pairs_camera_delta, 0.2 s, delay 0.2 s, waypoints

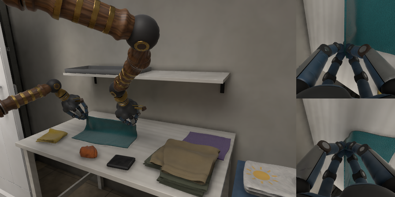R -94 141 1179, 20 67 71, -86 47 -19, 4, tips 0 -13 180, 10 2 181, -1 11 183, -11 -4 181. L -424 116 1314, 42 67 61, 40 47 -79, 2, tips 0 10 180, 12 -4 180, 1 -12 180, -11 2 182. Base. Camera 545, -3 -97 -25

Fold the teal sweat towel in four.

R: position x=-7 y=+15 z=-18 rotation rx=+0.2 ry=+0.3 rz=-0.2 grip=-4 thumb thumb_x=+0 thumb_y=+17 thumb_z=-10 index index_x=-28 index_y=-2 index_z=-18 middle middle_x=+1 middle_y=-31 middle_z=-19 ring ring_x=+28 ring_y=+4 ring_z=-19 | L: position x=-8 y=+14 z=-16 rotation rx=+0.3 ry=-0.2 rz=+0.0 grip=-2 thumb thumb_x=+0 thumb_y=-19 thumb_z=-12 index index_x=-27 index_y=+3 index_z=-17 middle middle_x=-1 middle_y=+27 middle_z=-18 ring ring_x=+30 ring_y=-2 ring_z=-19 | base forward=+0 left=+0 turn_left=+0.0
